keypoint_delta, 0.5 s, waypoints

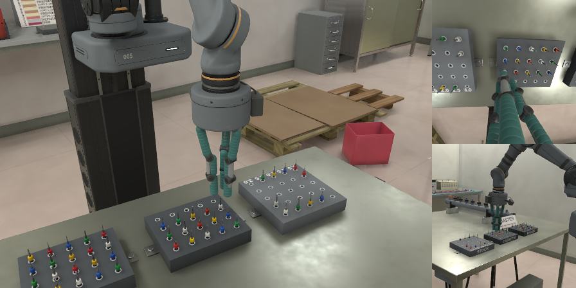R 6 405 606, 0 100 0, -29 0 -96, 15. Camera 484, -1 46 89, 100 1 0

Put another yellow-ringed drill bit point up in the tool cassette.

R610492606500500502500500502
